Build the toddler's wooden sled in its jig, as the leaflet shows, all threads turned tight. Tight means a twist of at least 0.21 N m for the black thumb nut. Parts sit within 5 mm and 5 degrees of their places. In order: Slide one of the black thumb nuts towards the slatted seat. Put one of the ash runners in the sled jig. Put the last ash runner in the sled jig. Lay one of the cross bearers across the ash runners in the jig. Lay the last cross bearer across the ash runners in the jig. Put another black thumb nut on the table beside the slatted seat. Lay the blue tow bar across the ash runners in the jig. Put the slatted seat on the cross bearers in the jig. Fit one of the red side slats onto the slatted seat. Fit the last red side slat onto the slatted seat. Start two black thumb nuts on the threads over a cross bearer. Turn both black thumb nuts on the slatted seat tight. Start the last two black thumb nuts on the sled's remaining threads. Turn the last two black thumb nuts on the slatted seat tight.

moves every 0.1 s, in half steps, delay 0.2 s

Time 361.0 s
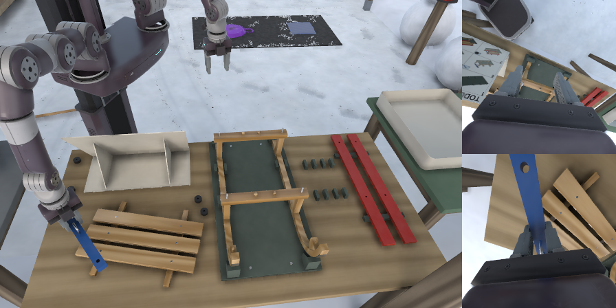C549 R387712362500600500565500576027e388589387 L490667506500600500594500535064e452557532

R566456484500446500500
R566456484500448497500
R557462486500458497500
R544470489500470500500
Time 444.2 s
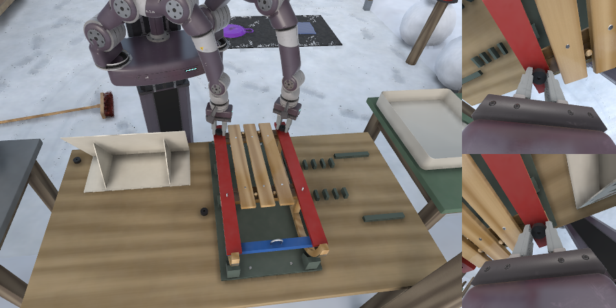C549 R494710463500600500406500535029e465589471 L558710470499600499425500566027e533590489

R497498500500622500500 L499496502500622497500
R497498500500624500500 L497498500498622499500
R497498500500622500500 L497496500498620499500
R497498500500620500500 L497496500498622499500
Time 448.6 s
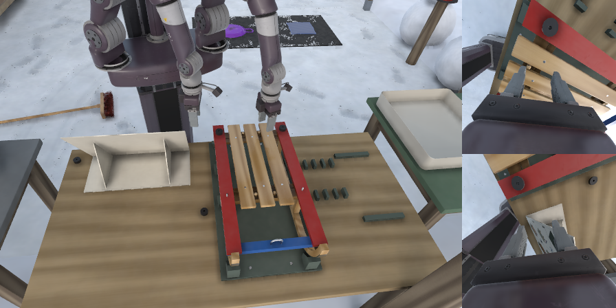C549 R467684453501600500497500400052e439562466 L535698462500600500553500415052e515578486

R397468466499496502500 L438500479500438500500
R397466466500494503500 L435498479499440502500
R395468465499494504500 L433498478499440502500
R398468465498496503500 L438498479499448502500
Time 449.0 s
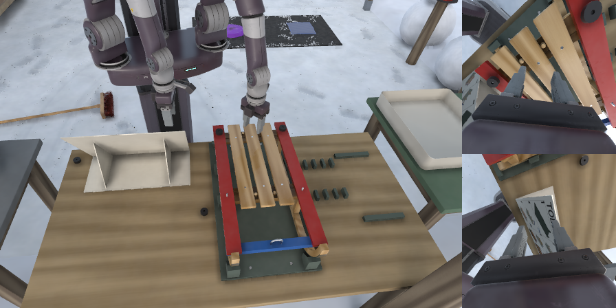C549 R445677446501600501501501400052e423554463 L523698457501600500585500448052e507578483

R395466465499496502500 L445498482499456502500
R398468467500496503500 L466500491499476502500
R404470470499496504500 L487500497499492502500
R422474473499496504500
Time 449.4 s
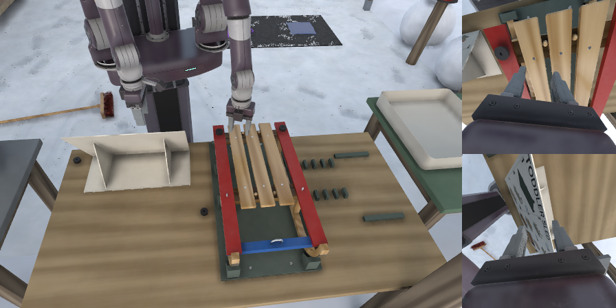C549 R427671439502600500504500400052e412550464 L512698454501600500598499478052e501577481

R442482482
R466490491
hold
R497498500
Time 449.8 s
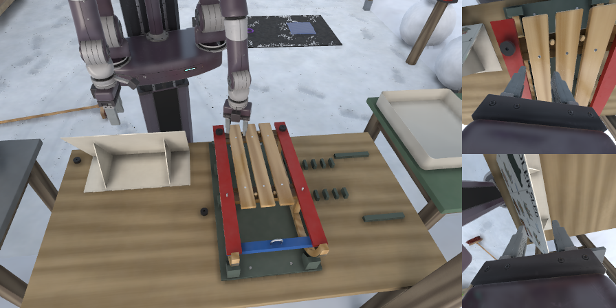C549 R410666433501600501506501400052e402548466 L510698453500600500598500482052e501577481

hold
hold
hold
R500498503 L500498503
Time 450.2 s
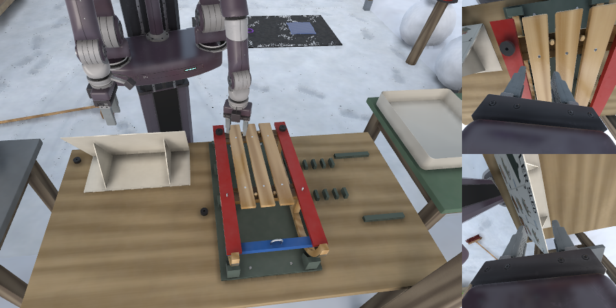C549 R409666433500600500506500400052e402548466 L510698453500600500598500481052e501577481

hold
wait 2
B501504496
B505514486
B512528471
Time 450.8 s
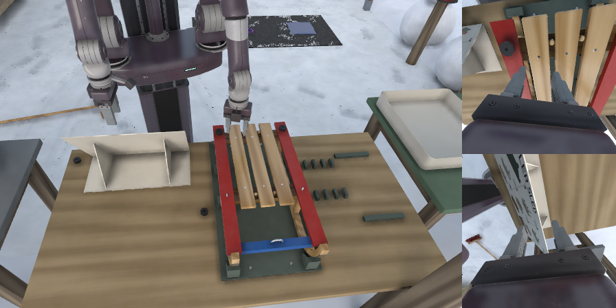C549 R409666433500600500506500400052e403548466 L510698453500600500598500481052e501577481

B517540457
L513504500 B521549448
B522552446
R501500498 B521550448
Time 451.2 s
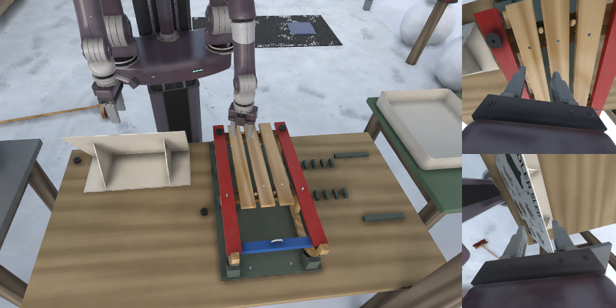C549 R416665436500600500494500400052e414548470 L519698444500600500595500470052e513578473

B518542455
B513530467
B507516482
hold
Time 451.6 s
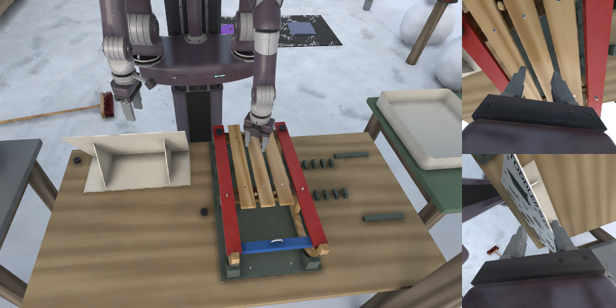C549 R426666438499600501481500402052e426548472 L529699433499600500591501458052e525578462

hold
hold
hold
hold
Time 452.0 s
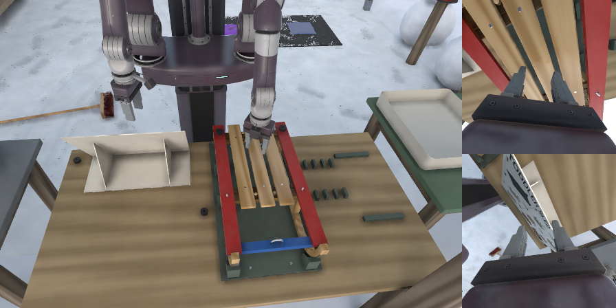C549 R424666439500600500480500402052e427548472 L527698432500600500590500457052e526577461

R493488502500490500500 L481502482500484500500
R473484509500478500500 L452502467500468500500
R441508517500464500500 L432502456499456502500
R419540522500452500500 L428502453499448502500
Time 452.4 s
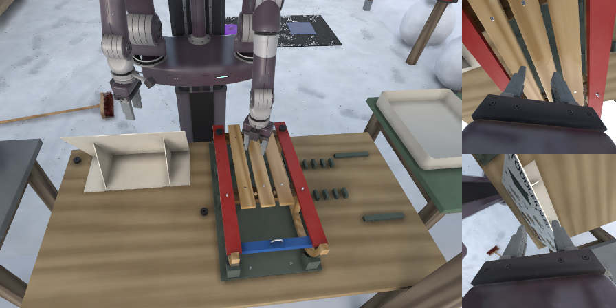C549 R424664439500600500485500401052e427547473 L525699430500600500593500464052e525578460

R409556525502444501500 L428502453499442502500
R410558523500440503500 L428502455499442502500
R414554521500440503500 L433502459499442502500
R419552525500440503500 L436502462499442502500
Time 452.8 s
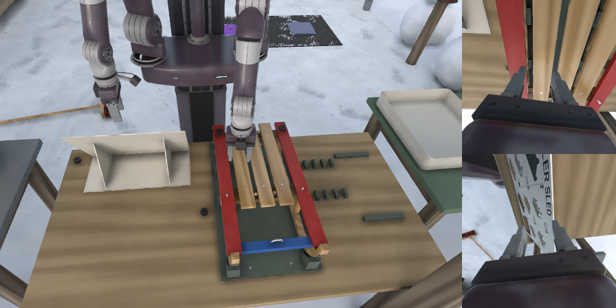C549 R407673443501600501521501402052e419550469 L510700420500600500600500502052e517582455

R419552525500438503500 L437502460499442502500
R421550522500440503500 L438502459499444502500
R421550522500440503500 L441502453499442502500
R421548522499440502500 L443508450499442502500
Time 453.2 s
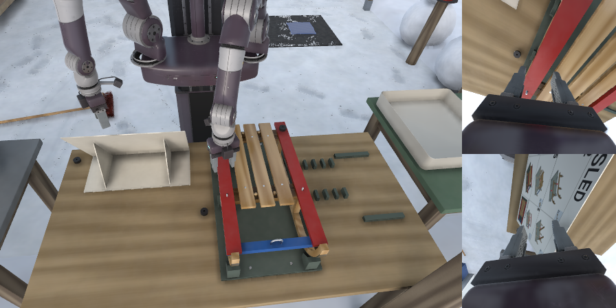C549 R388685447500600501566500425052e399561461 L495701409501600500588499548052e506588450

R421548522500440500500 L452534454499444502500
R420550523502440501500 L463562463498446503500
R420552523500438503500 L474584474498458503500
R420552523500440503500 L485596483499474502500
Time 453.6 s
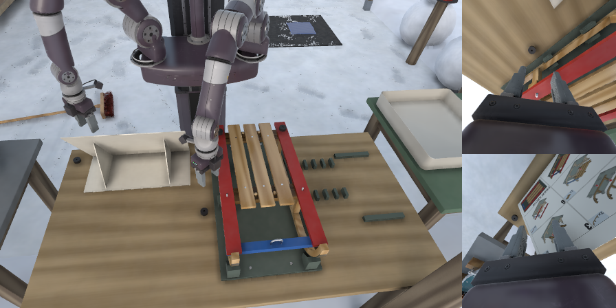C549 R371697451501600501592499460052e383571461 L484708399501600501561499579052e500599444

R414556524500440503500 L492604491499488502500
R414560524500442503500 L495602496
R420570523499446502500 L498592499
R433580520499452502500 L502578501
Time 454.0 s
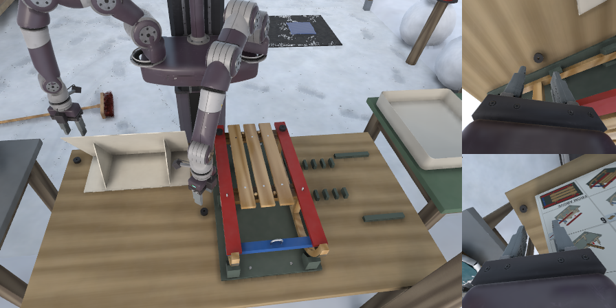C549 R355707455500600501600500498052e373581463 L482727397500600501550499586052e498614440

R456592514500470503500 L502554501
R475602508 L503534502
R492596504
R499582502 L502502501
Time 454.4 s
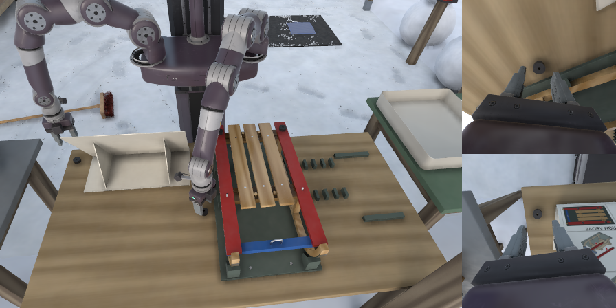C549 R343728458501600501597499526052e360604466 L481742396500600500550500586052e498632439

R502556501 L502498501
R503534502
R502514501
hold
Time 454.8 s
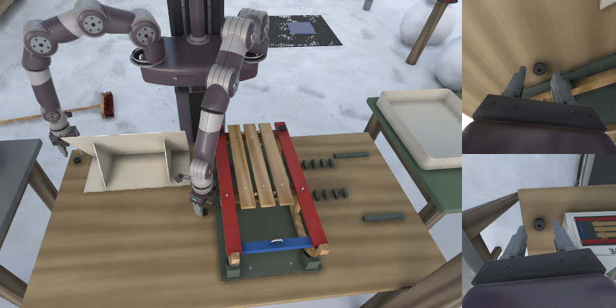C549 R342742458500600501597500526052e359617465 L481743396500600500551500586052e498632439

R502498501
hold
L500502503
L500518503502498501500
L503534502
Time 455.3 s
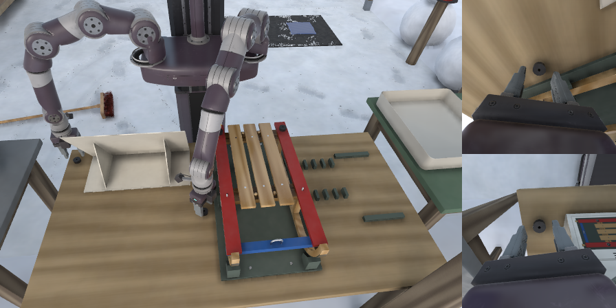C549 R342742458500600501597500526052e359617465 L481743396500600500551500586052e498632439

L503536502
L502526501500500500460
L500514503500500500460
L500504503500500500462
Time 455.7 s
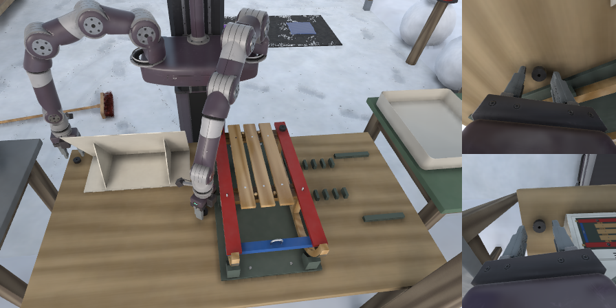C549 R342742458500600501597500525052e359617465 L481750396500600501550499587037e498640439

hold
L502498504
L502478504
L502450501
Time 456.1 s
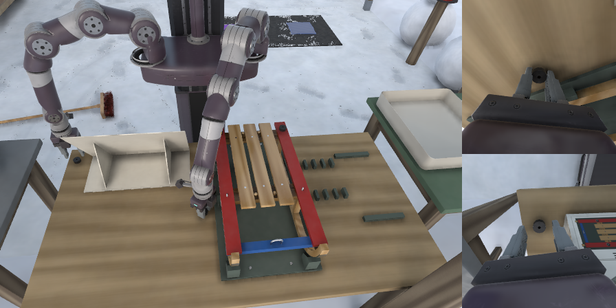C549 R342742458500600501597500525052e359617465 L481750396500600501550499587028e498641439

L502420501
L500400503
L502390504
L505388504
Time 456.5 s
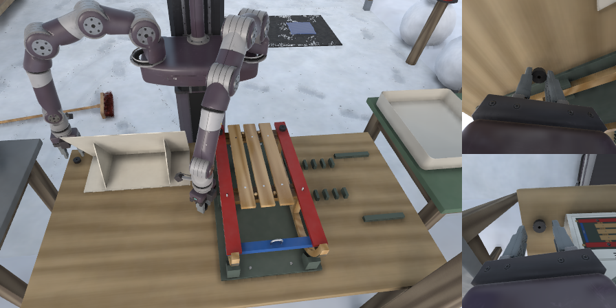C549 R342742458500600501597500525052e359617465 L481735396499600500550500587028e498625439

L514390501501498498500
L528394500501492498500
L552412498503472500500
L575430496500454500500
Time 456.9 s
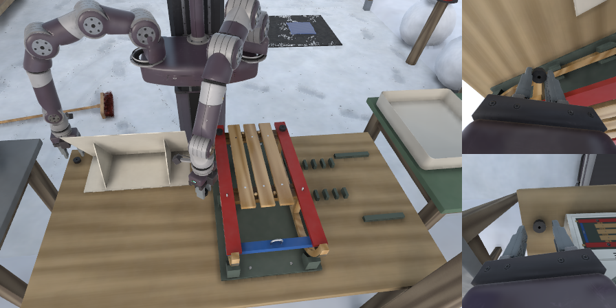C549 R342742458500600501597500525052e359617465 L484713396500600500548500588028e500604441

Re498502499 L589452497500444500500e551462510
L593470495500442500500
L592480497501442498500
L591484498500440497500
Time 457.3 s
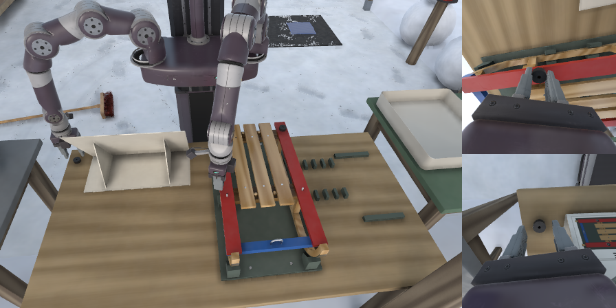C549 R342742458500600501597500525052e359617465 L498703395499600500518500598028e508596443

L587488500498440499500
L586490502498440499500
L585494506500442500500
L583498508500442500500
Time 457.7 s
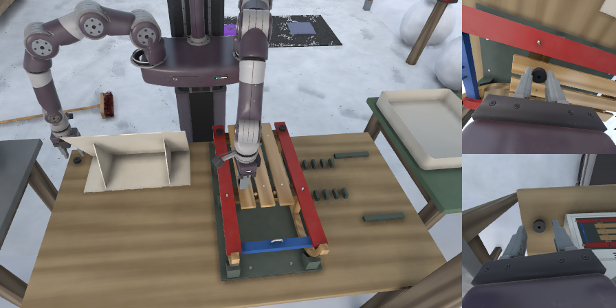C549 R342742458500600501597500526052e358617465 L516700394499600500475500597028e519593443

L583502508501442498500
L585506509501440498500
L585508512500442500500
L588508511498442499500
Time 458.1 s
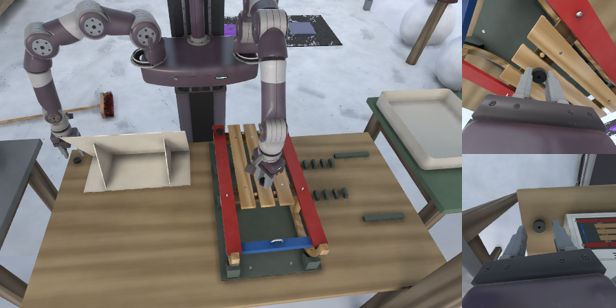C549 R342742458500600501597500525052e358617465 L536700396499600500432499573028e531593444

L592508509498442499500
L593508505500444500500
L591510501501448498500
L580512500500458497500
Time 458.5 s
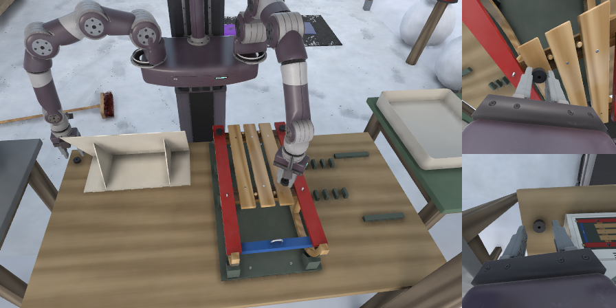C549 R342742458500600501597500525052e358617465 L555702397499600500408499538028e542595444

L554512500498474499500
L528510500498488499500
L510506500
L503502502
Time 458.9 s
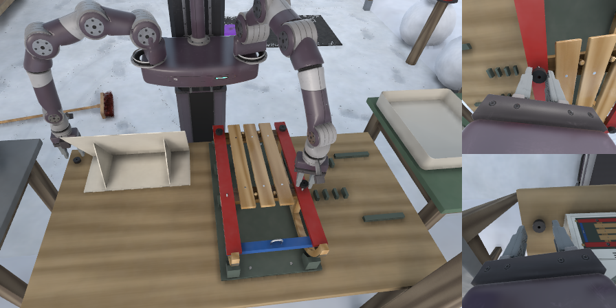C549 R342742458500600501597500525052e358617465 L566705397499600500402499518028e548599444

hold
hold
R502516497498498499500
R503532490
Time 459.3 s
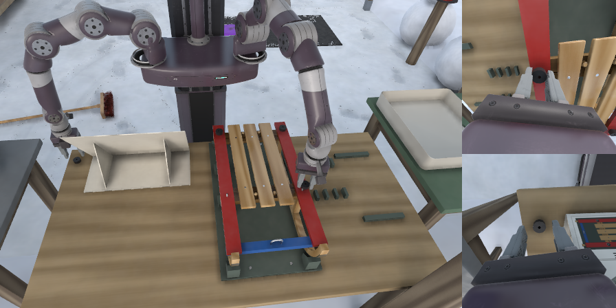C549 R342742458500600501597500525052e358617465 L567705397500600500402500517028e549600444

R503534492
R501528498
R502514501
hold
